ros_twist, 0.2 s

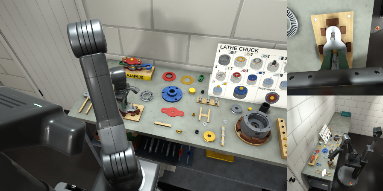R 431 136 59, 0 0 -100, -100 1 0, 15. Base. Camera -203 -214 921, 63 23 -75, 28 -96 -7

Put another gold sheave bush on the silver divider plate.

twist: {linear: {x: 0.002, y: -0.002, z: -0.016}, angular: {x: 0.00, y: 0.00, z: 0.00}}
gripper: {position: 0.008}
cmd_vel: {linear: {x: 0.000, y: 0.000}, angular: {z: 0.00}}
